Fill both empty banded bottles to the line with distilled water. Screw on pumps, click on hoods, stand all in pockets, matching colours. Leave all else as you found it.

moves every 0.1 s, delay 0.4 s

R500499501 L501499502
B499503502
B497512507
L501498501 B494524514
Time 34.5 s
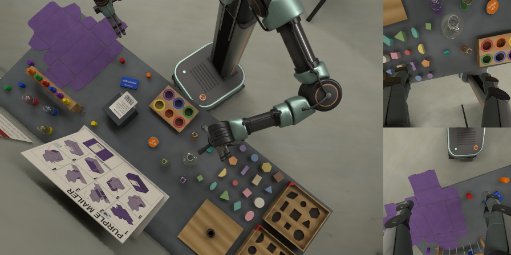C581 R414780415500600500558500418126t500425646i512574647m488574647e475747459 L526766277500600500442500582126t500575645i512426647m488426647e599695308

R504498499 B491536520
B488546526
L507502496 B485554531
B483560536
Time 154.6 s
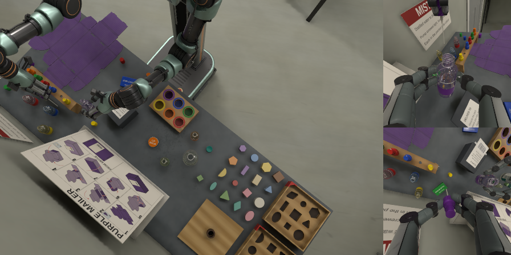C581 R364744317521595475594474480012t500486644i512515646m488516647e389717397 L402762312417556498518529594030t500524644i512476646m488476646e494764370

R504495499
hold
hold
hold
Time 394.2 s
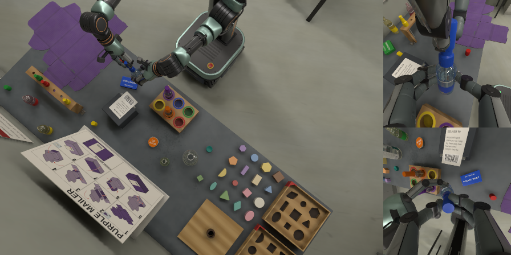C581 R436769359529593476420537547009t500486644i512511646m488514645e453720446 L444786355433573514534514593029t500521644i512475647m488476646e536753407

hold
hold
R501499502
hold
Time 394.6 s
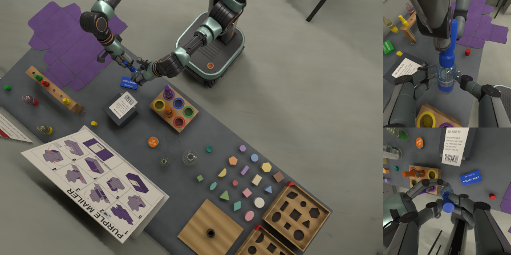C581 R436769359529593476420537547009t500486644i512511646m488514645e453721446 L444785356433573514534514593029t500522644i512475647m488476646e535753407

hold
hold
hold
hold
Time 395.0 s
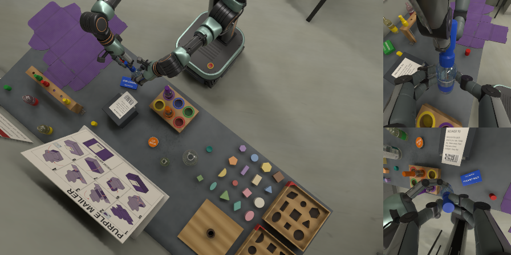C581 R436769359529593476420537547009t500486644i512511646m488514645e453721446 L444786356433573514534514593029t500522644i512475647m488476646e535753407

hold
hold
hold
hold
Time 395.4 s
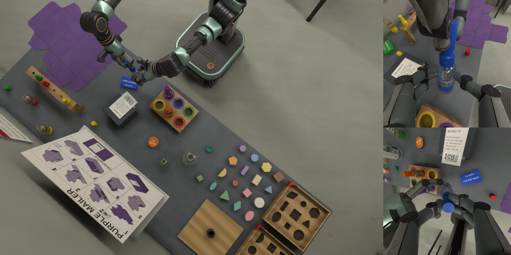C581 R436769359529593476420537547009t500486644i512511646m488514645e453721446 L444786356433573514534514593029t500522644i512475647m488476646e535753407

hold
hold
Rm500476489
hold
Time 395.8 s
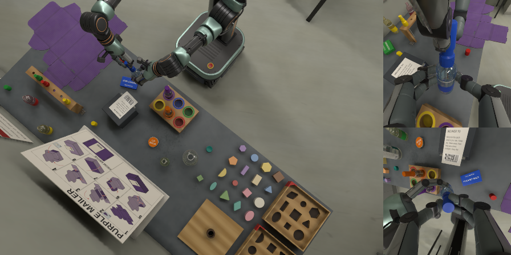C581 R436769359529593476420537547009t500486644i512511646m488514645e453721446 L444786356433573514534514593029t500522644i512475647m488476646e535753407

hold
hold
hold
hold
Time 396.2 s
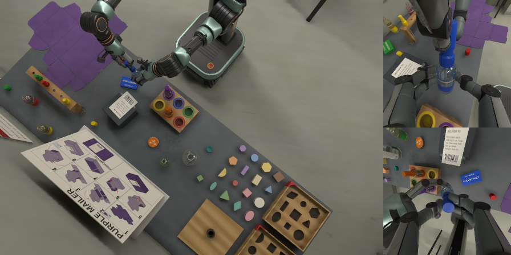C581 R436769359529593476420537547009t500486644i512511646m488514645e453721446 L444786356433573514534514593029t500522644i512475647m488476646e535753407

hold
hold
hold
hold
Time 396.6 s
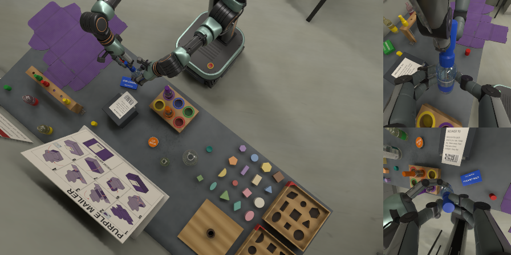C581 R436769359529593476420537547009t500486644i512511646m488514645e453721446 L444786356433573514534514593029t500522644i512475647m488476646e535753407

hold
hold
hold
hold
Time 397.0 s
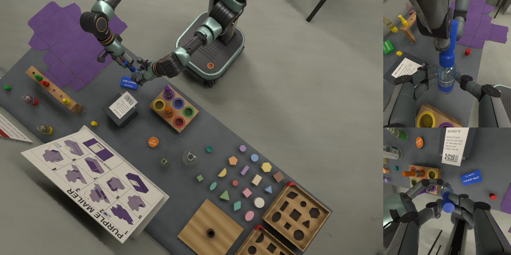C581 R436769359529593476420537547009t500486644i512511646m488514645e453721446 L444786356433573514534514593029t500522644i512475647m488476646e535753407

hold
hold
hold
hold
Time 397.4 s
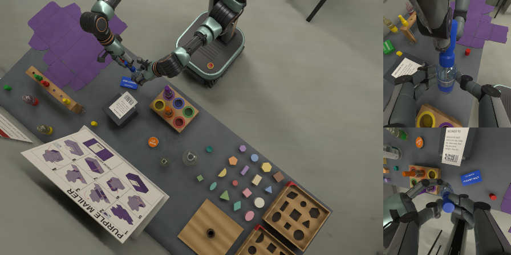C581 R436769359529593476420537547009t500486644i512511646m488514645e453721446 L444786356433573514534514593029t500522644i512475647m488476646e535753407

hold
hold
hold
hold
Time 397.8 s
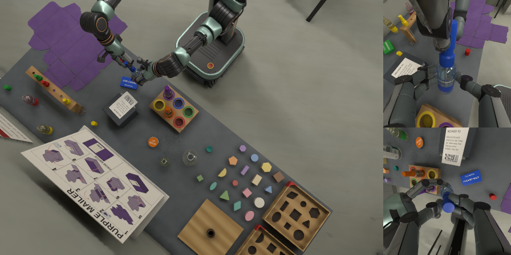C581 R436769359529593476420537547009t500486644i512511646m488514645e453721446 L444786356433573514534514593029t500522644i512475647m488476646e535753407

hold
hold
hold
hold
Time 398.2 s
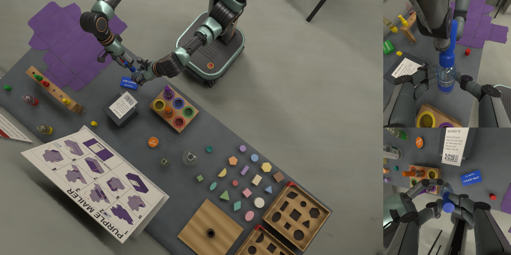C581 R436769359529593476420537547009t500486644i512511646m488514645e453721446 L444786356433573514534514593029t500522644i512475647m488476646e535753407

hold
hold
hold
hold
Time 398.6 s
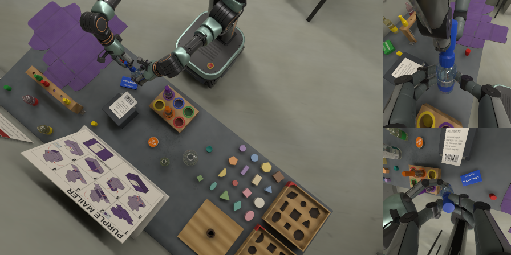C581 R436769359529593476420537547009t500486644i512511646m488514645e453721446 L444786356433573514534514593029t500522644i512475647m488476646e535753407

hold
hold
hold
hold
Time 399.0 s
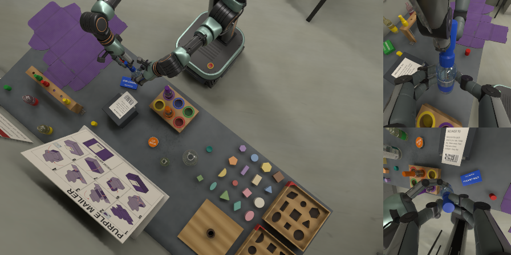C581 R436769359529593476420537547009t500486644i512511646m488514645e453721446 L444786356433573514534514593029t500522644i512475647m488476646e535753407

hold
hold
hold
hold
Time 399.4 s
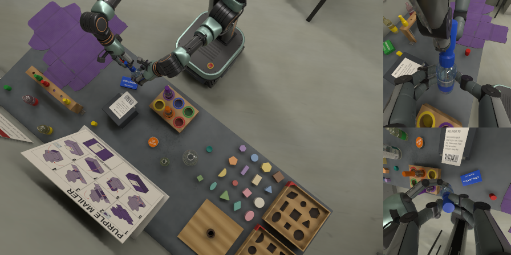C581 R436769359529593476420537547009t500486644i512511646m488514645e453721446 L444786356433573514534514593029t500522644i512475647m488476646e535753407

hold
hold
hold
hold
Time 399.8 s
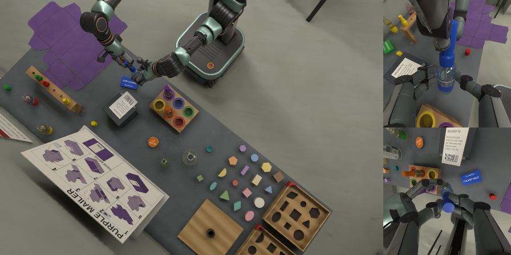C581 R436769359529593476420537547009t500486644i512511646m488514645e453721446 L444786356433573514534514593029t500522644i512475647m488476646e535753407

hold
hold
hold
hold
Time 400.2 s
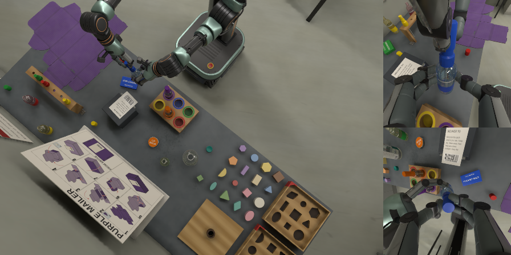C581 R436769359529593476420537547009t500486644i512511646m488514645e453721446 L444786356433573514534514593029t500522644i512475647m488476646e535753407

hold
hold
hold
hold
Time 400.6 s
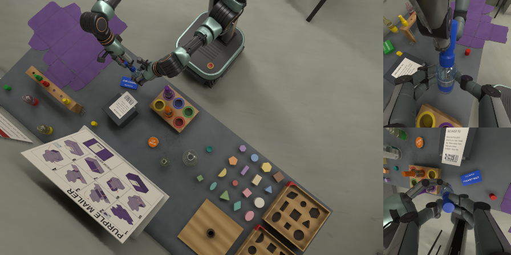C581 R436769359529593476420537547009t500486644i512511646m488514645e453721446 L444786356433573514534514593029t500522644i512475647m488476646e535753407

R502499503
R502500502
R503502502
R503503501
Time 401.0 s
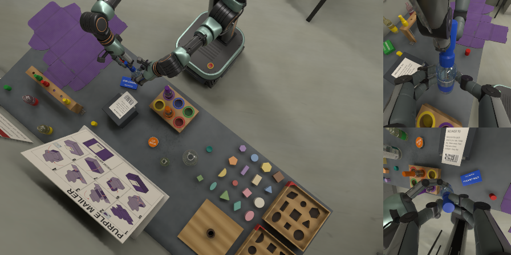C581 R436769359529593476420537547009t500486644i512511646m488514645e453721446 L444786356433573514534514593029t500522644i512475647m488476646e535753407

R503503501
R502502501
R502501501500500500500
hold
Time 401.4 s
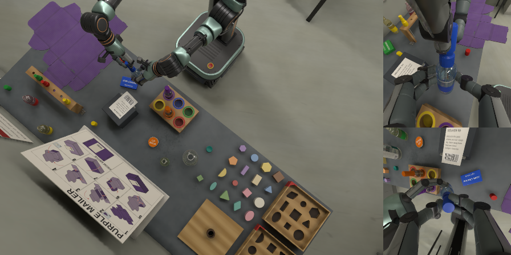C581 R436770359529593476420537547009t500486644i512511646m488514645e454721446 L444786356433573514534514593029t500522644i512475647m488476646e535753407

hold
hold
hold
hold
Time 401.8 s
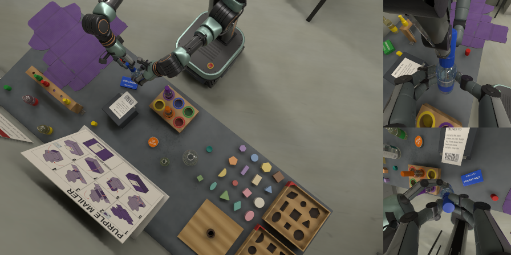C581 R437771359529593477420537547009t500486644i512511646m488514645e454721445 L444786356433573514534514593029t500522644i512475647m488476646e535753407

hold
Rt500517492i500487494m500485494
Rt500503499i500498499m500497499
Rt500499500i500501500m500501500
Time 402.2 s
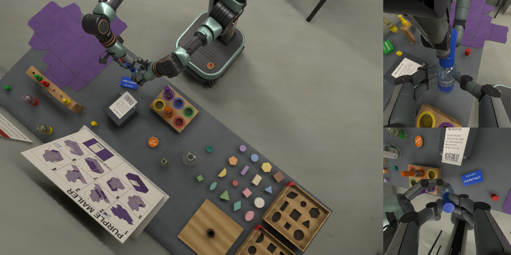C581 R437771359529593477420537547009t500486644i512511646m488514645e454721445 L444786356433573514534514593029t500522644i512475647m488476646e536753407

Rt500498500i500502500m500502500
Rt500497500i500503500m500503500
Rt500494500i500509500m500506500
Rt500490500i500514500m500510500
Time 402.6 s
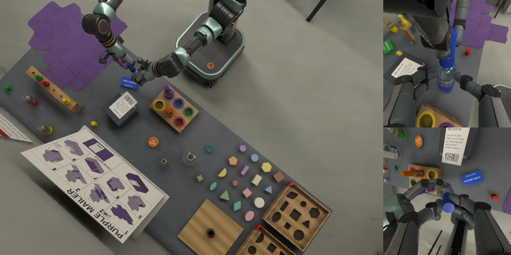C581 R437771359529593477420537547012t500484645i512512646m488516646e454721445 L444786355433573514534514593029t500522644i512475647m488476646e536753407

Rt500493500i500511500m500508500
Ri500505501m500503501
hold
Rt500500501
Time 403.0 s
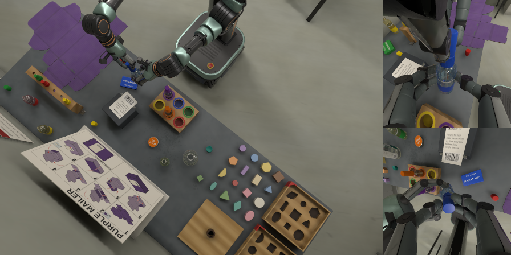C581 R437771359529593477420537547022t500480645i512518646m488520646e454721446 L444786356433573514534514593029t500522644i512475647m488476646e536753407

hold
R500496503
R499491504
R496483506
